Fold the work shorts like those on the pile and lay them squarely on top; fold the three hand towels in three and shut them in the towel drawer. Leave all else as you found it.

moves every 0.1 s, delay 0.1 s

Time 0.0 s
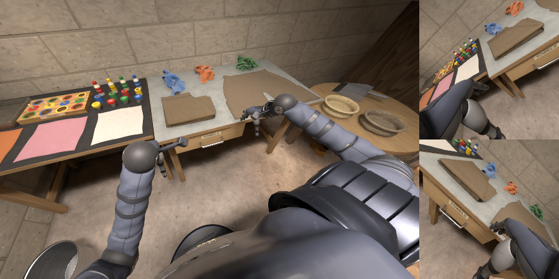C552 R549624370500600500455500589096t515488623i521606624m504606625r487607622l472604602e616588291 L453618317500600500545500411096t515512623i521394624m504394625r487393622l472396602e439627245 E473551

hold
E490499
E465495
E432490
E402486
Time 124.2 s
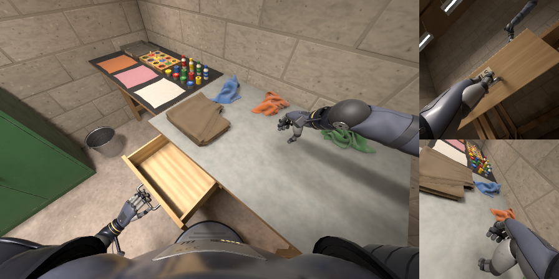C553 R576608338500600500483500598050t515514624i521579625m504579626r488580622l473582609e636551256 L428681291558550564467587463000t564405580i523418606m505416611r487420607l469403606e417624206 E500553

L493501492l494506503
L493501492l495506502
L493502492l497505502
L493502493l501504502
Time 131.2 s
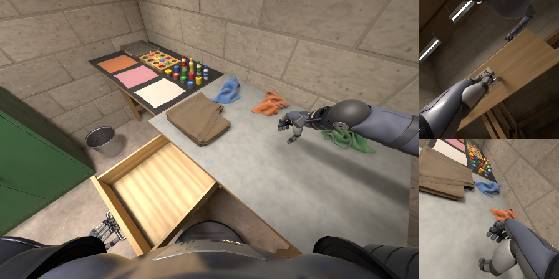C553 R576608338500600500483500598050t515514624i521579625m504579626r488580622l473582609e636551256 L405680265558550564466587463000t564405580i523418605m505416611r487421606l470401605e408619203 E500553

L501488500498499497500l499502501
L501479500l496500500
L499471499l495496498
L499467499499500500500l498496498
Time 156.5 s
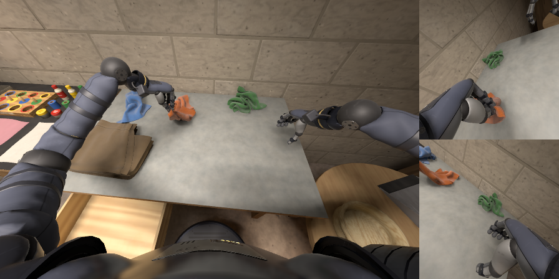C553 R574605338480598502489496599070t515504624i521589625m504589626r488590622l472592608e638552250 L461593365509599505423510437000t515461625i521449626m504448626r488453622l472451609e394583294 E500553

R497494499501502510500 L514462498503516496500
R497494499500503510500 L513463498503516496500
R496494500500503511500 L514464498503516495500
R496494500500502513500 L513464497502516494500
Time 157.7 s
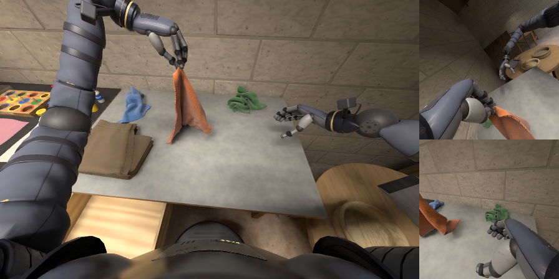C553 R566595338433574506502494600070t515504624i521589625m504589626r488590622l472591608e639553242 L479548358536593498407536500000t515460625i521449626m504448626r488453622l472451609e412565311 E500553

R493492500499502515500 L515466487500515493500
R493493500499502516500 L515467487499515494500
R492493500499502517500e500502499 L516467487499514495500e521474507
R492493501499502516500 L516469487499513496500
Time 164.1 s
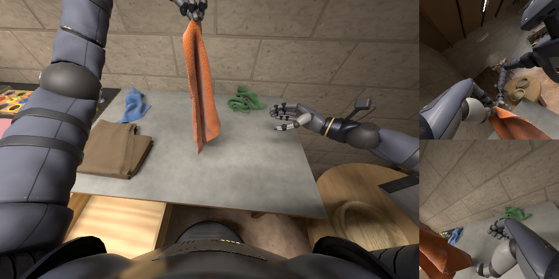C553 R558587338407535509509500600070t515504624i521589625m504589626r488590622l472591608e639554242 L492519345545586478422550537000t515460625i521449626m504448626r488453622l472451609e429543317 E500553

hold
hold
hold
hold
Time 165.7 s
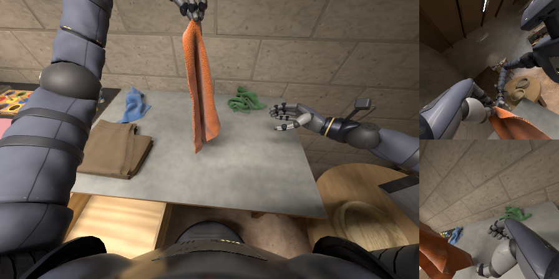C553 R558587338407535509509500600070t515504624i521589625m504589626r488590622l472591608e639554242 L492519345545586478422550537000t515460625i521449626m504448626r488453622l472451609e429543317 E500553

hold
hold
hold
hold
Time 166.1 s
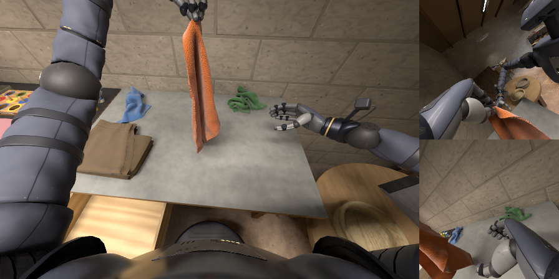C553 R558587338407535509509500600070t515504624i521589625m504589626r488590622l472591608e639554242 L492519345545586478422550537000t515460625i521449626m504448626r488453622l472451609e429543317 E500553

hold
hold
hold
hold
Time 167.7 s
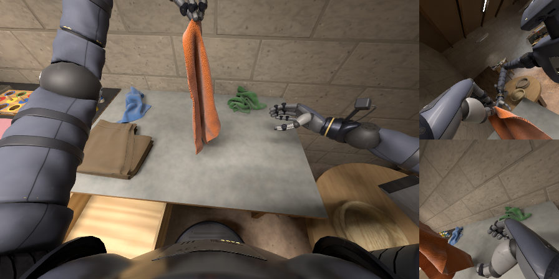C553 R558587338407535509509500600070t515504624i521589625m504589626r488590622l472591608e639554242 L492519345545586478422550537000t515460625i521449626m504448626r488453622l472451609e429543317 E500553

hold
hold
hold
hold
hold
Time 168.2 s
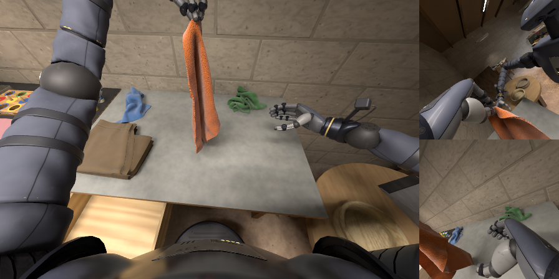C553 R558587338407535509509500600070t515504624i521589625m504589626r488590622l472591608e639554242 L492519345545586478422550537000t515460625i521449626m504448626r488453622l472451609e429543317 E500553

hold
Re500501500
Re500501500
Re500500500
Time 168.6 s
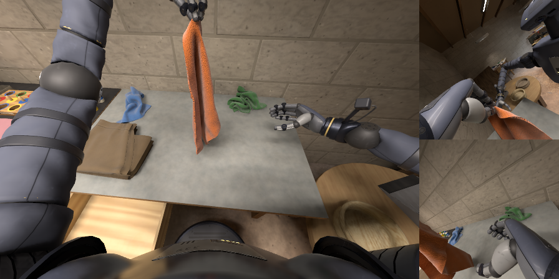C553 R558587339407535509509500600070t515504624i521589625m504589626r488590622l472591608e639554242 L492519345545586478422550537000t515460625i521449626m504448626r488453622l472451609e429543317 E500553

Re499500500 L500499500
Re499500500
Re499500500
Re499500500
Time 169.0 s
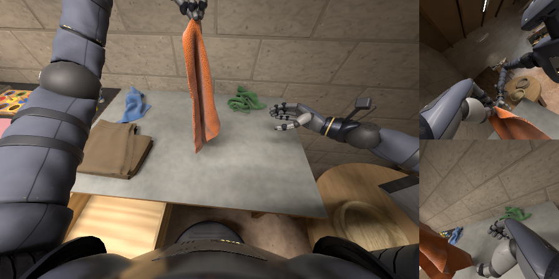C553 R558587338407535509509500600070t515504624i521589625m504589626r488590622l472591608e639554242 L493519345545586478422550537000t515460625i521449626m504448626r488453622l472451609e429543317 E500553

Re499501500
Re499501500
Re499500500
Re499500500
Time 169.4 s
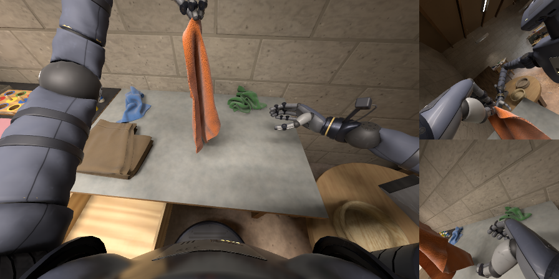C553 R558587339407535509509500600070t515504624i521589625m504589626r488590622l472591608e639554242 L493519345545586478422550537000t515460625i521449626m504448626r488453622l472451609e429543317 E500553

Re499500500
Re499500500
Re499500500
Re499500500
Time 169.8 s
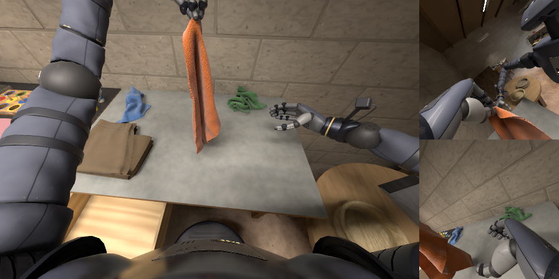C553 R558587338407535509509500600070t515504624i521589625m504589626r488590622l472591608e639554242 L493519345545586478422550537000t515460625i521449626m504448626r488453622l472451609e429543317 E500553

Re500500500
Re499500500
R500500500500500501500e498535491
Re488585483
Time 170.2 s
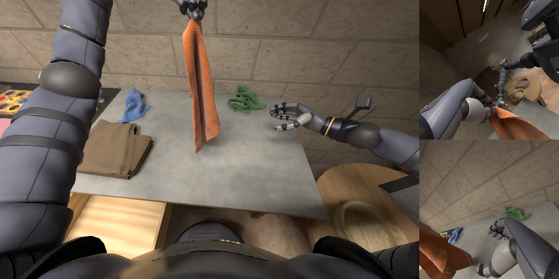C553 R558587339407535509509500600070t515504624i521589625m504589626r488590622l472591608e639555243 L492519345545586478422550537000t515460625i521449626m504448626r488453622l472451609e429543317 E500553

Re485586481
hold
hold
hold
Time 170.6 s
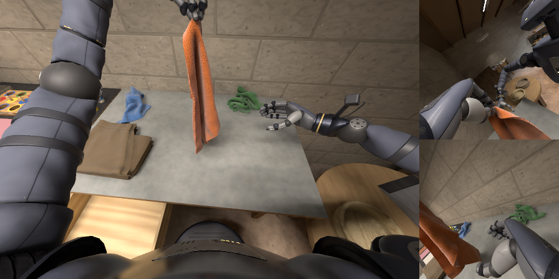C553 R548585337406534497497498600070t515504624i521589625m504589626r488590622l472591608e638562247 L493519345545586478422550537000t515460625i521449626m504448626r488453622l472451609e429544317 E500553

hold
hold
hold
hold
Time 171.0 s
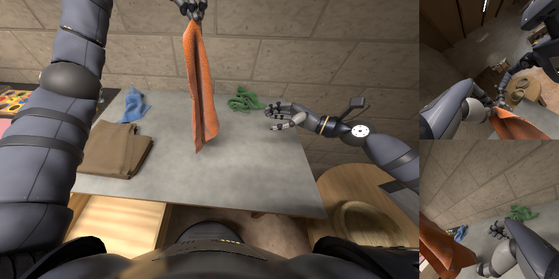C553 R558587339406534509509500600070t515504624i521589625m504589626r488590622l472591608e635577237 L492519345545586478422550537000t515460625i521449626m504448626r488453622l472451609e429543317 E500553

hold
hold
hold
hold
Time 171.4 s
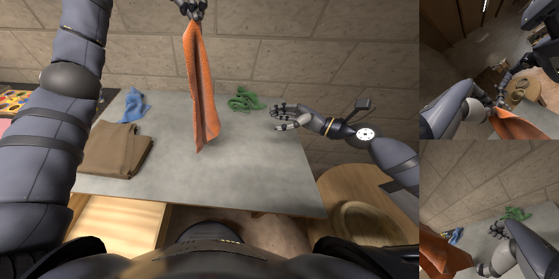C553 R558587339406534509509500600070t515504624i521589625m504589626r488590622l472591608e635577237 L493519345545586478422550537000t515460625i521449626m504448626r488453622l472451609e429543317 E500553

hold
hold
hold
hold
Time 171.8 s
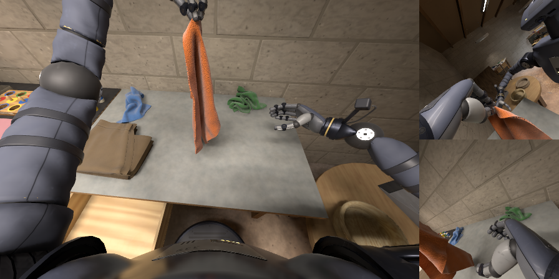C553 R558587339406534509509500600070t515504624i521589625m504589626r488590622l472591608e635577238 L493519345545586478422550537000t515460625i521449626m504448626r488453622l472451609e429543317 E500553

hold
hold
hold
hold
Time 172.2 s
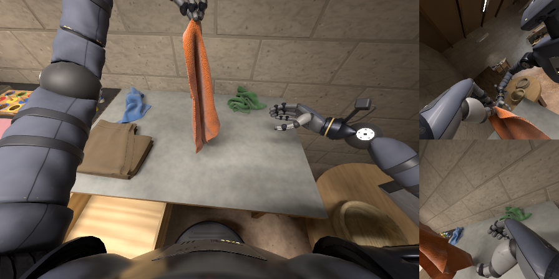C553 R558587339406534509509500600070t515504624i521589625m504589626r488590622l472591608e635577238 L493519345545586478422550537000t515460625i521449626m504448626r488453622l472451609e429543317 E500553

hold
hold
hold
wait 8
L500499500500497500500
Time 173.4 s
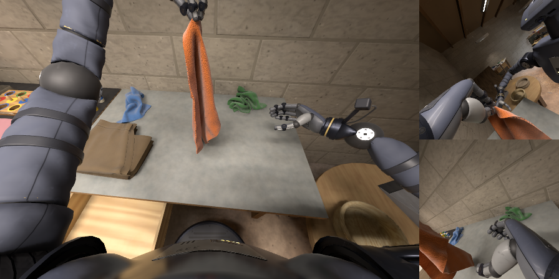C553 R558587339406534509509500600070t515504624i521589625m504589626r488590622l472591608e635577238 L493519345545586478422550537000t515460625i521449626m504448626r488453622l472451609e429543317 E500553

L499499500500493500500
L498499501500489500500
L497498502500486500500
L497498502500484500500
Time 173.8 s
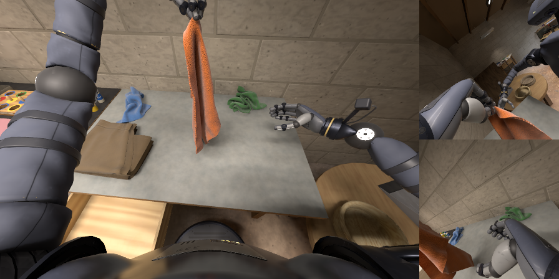C553 R558587339406534509509500600070t515504624i521589625m504589626r488590622l472591608e635577238 L492519346547586484418550528000t515460625i521449626m504448626r488453622l472451609e425545316 E500553

L498498501500483500500
L498498501500482500500
L498498502500482500500
L498498502500482499500
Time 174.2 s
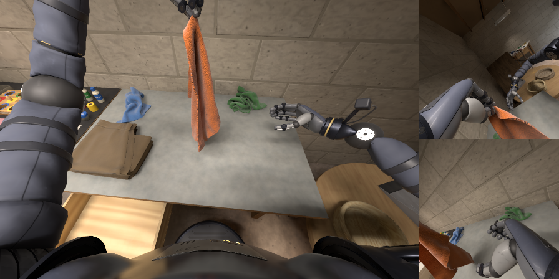C553 R558587339406534509509500600070t515504624i521589625m504589626r488590622l472591608e635577238 L492518347550587496413550506000t515460625i521449626m504448626r488453622l472451609e417548314 E500553

L498498502500482500500
L498498502500482500500
L498498502501482500500e481496491
L498499502501482500500
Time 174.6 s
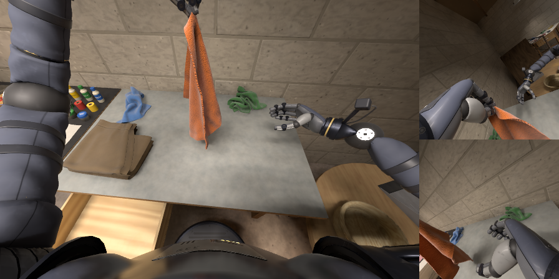C553 R558587339406534509509500600070t515504624i521589625m504589626r488590622l472591608e635577238 L491517348549587510415550483000t515460625i521449626m504448627r488453622l472451609e410549311 E500553

L497498501500482500500
L498498502500482500500
L498498502500482500500
L498499502500482500500
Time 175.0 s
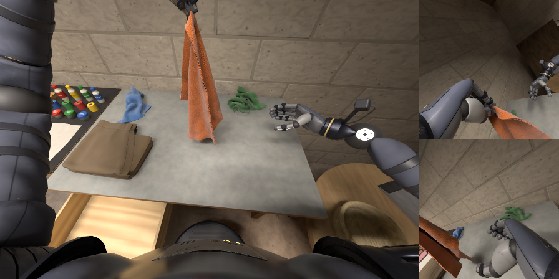C553 R558587339406534509509500600070t515504624i521589625m504589626r488590622l472591608e635577238 L490517350544587524424550459000t515460625i521449626m504447627r488453622l472451609e402547307 E500553

L498499502500482500500
L498500502500482500500
L499500502500482500500
L499500503500482500500
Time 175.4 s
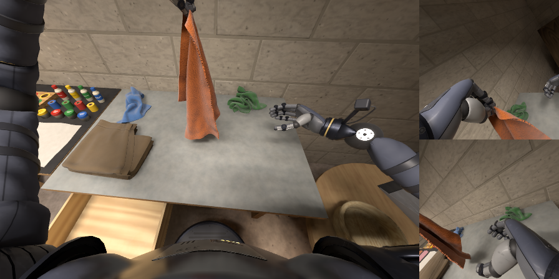C553 R558587339406534509509500600070t515504624i521589625m504589626r488590622l472591608e635577238 L489517351537587533436550442000t515460625i521449626m504447627r488453622l472451609e400544306 E500553

L498500503500482500500
L498500503500482500500
L498499502500482500500
L498499502500482500500m501513493
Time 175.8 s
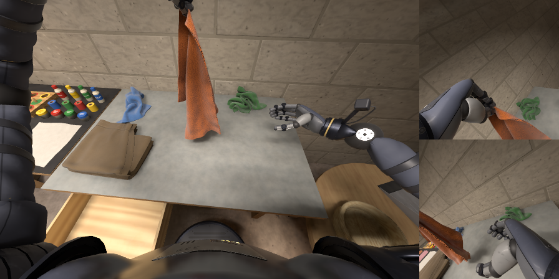C553 R558587339406534509509500600070t515504624i521589625m504589626r488590622l472591608e635577238 L487517353527587542453550427000t514460625i521449626m504447627r488453622l472451609e400539305 E500553

L498499503500482501500
L498500504500482501500
L498500503501482500500e510484501
L498500503501482500500
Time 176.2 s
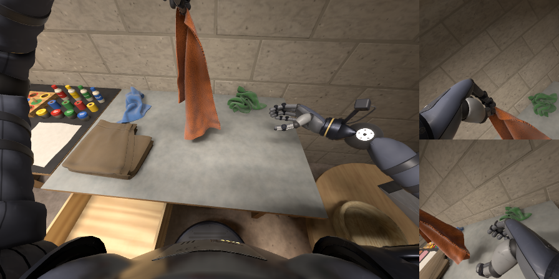C553 R558587339406534509509500600070t515504624i521589625m504589626r488590622l472591608e635577238 L486517355515587548474550417000t515460625i521449626m507446627r488453622l472451609e405533306 E500553

L498499503500482500500
L498499503500482500500
L498500504500482501500
L497500504500482501500e516481500
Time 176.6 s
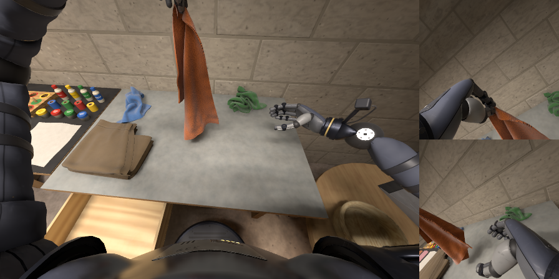C553 R558587339406534509509500600070t515504624i521589625m504589626r488590622l472591608e635577238 L485517356502586550497550414000t515460625i521449626m507446627r488453622l472451609e410527307 E500553

L497500504500482500500e514476496
L497499504500482500500e515474494
L497499504500482500500e517476494
L497500504500482500500e518478494
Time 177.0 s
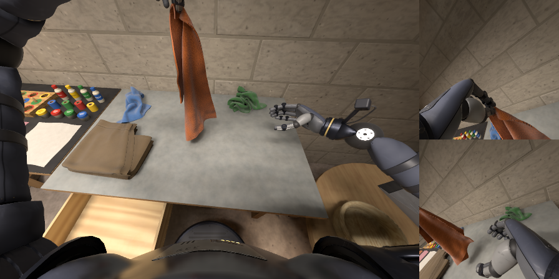C553 R558587339406534509509500600070t515504624i521589625m504589626r488590622l472591608e635577238 L483517358488586549520550416000t515460625i521449626m507446627r488453622l472451609e417518306 E500553

L497500504500482500500e519479495
L497500504500483500500e519480494
L497499504500485500500e518482494
L497500503500488500500e515485493
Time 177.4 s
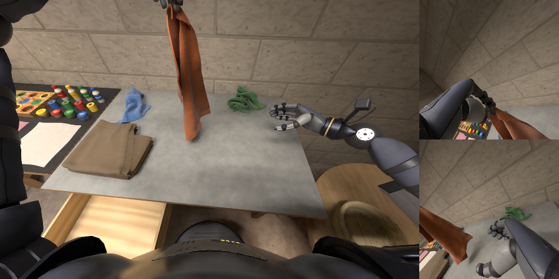C553 R558587339406534509509500600070t515504624i521589625m504589626r488590622l472591608e635577238 L481517360476586544542550425000t514460625i521449626m507446627r488453622l472451609e427507303 E500553

L498499502500491500500e512487493
L499499501500495500500
hold
hold
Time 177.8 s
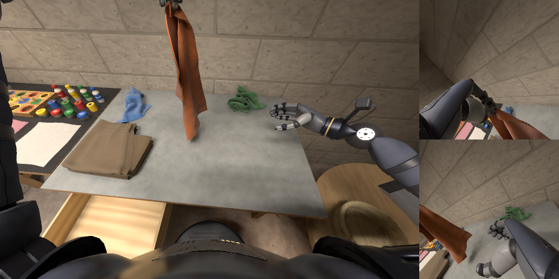C553 R558587339406534509509500600070t515504624i521589625m504589626r488590622l472591608e635577238 L480516361472586542549550429000t514460625i521449626m507446627r488453622l472451609e430503301 E500553

hold
hold
L500500500
hold
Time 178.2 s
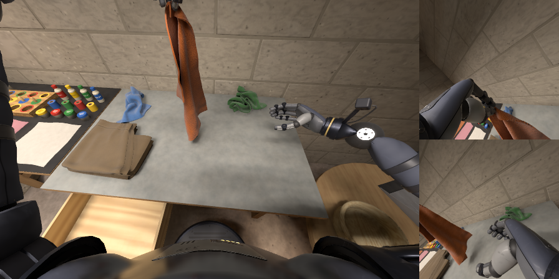C553 R558587339406534509509500600070t515504624i521589625m504589626r488590622l472591608e635577238 L480516361472586542549550429000t514460625i521449626m507446627r488453622l472451609e430503301 E500553

hold
hold
hold
hold
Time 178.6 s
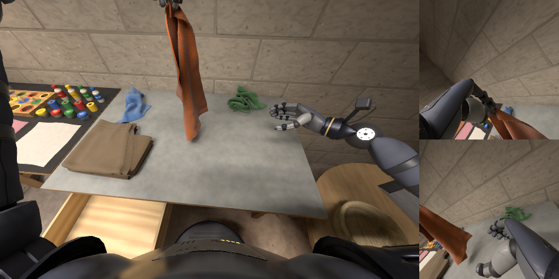C553 R558587339406534509509500600070t515504624i521589625m504589626r488590622l472591608e635577238 L480516361472586542549550429000t514460625i521449626m507446627r488453622l472451609e430504301 E500553

hold
hold
hold
hold
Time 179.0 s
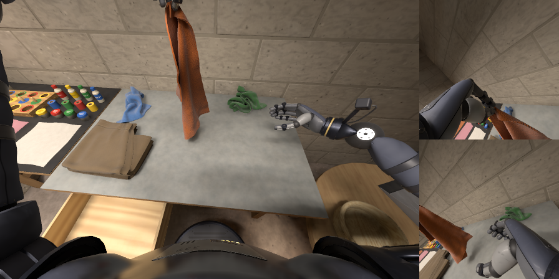C553 R558587339406534509509500600070t515504624i521589625m504589626r488590622l472591608e635577238 L480516361472586542549550429000t514460625i521449626m507446627r488453622l472451609e430504301 E500553

hold
hold
hold
hold
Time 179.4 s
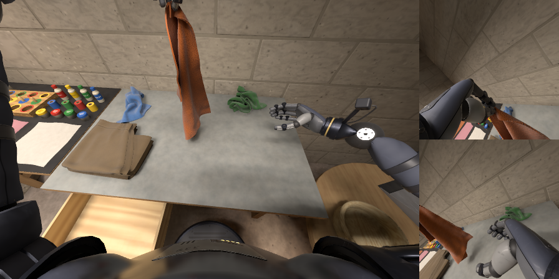C553 R558587339406534509509500600070t515504624i521589625m504589626r488590622l472591608e635577238 L480516361472586542549550429000t514460625i521449626m507446627r488453622l472451609e430504302 E500553

hold
hold
hold
hold
